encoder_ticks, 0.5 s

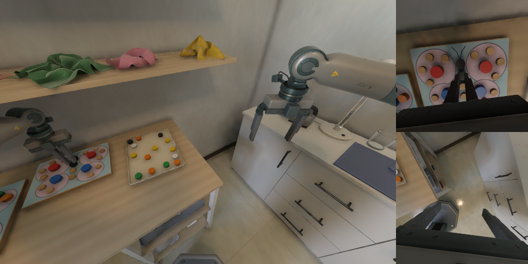R joints 106 53 -88 117 -75 98 -115, 515 -270 240, 0 0 -100, 0 -100 0, 128. L joints 61 76 -60 85 -97 90 -139, 535 637 53, 0 0 -100, 55 -83 0, 14. Torso joints 631. Base. Camera 139 2 585, 76 1 -65, 1 -100 0
3251,2647,1043,3378,1194,3165,745,128,2737,2911,1363,3019,943,3077,469,14,631,0,0,2048

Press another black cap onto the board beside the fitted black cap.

3250,2643,1042,3373,1194,3165,744,128,2712,2902,1354,3005,937,3044,463,14,630,0,0,2048
